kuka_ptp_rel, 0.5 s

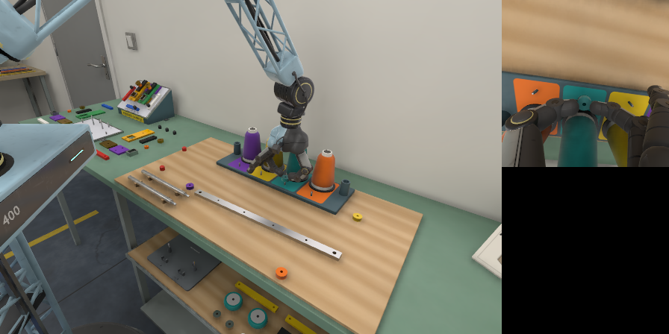R joints -29 49 1 96 0 36 -116, 671 354 54, -1 1 -100, -83 56 1, 16, tips 0 -22 158, 30 111 167, 0 17 160, -30 111 167. Torso joints 592. Base. Camera 531 -416 526, 3 87 -49, 100 -3 2

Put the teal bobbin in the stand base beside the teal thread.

PTP_REL {A1 -0.32, A2 1.30, A3 -0.22, A4 0.00, A5 -0.51, A6 -1.58, A7 0.58}
GRIP(17.9)
SET_thumb({thumb_x 0.0, thumb_y -2.0, thumb_z 1.2})
SET_middle({middle_x 0.0, middle_y 2.9, middle_z 1.1})
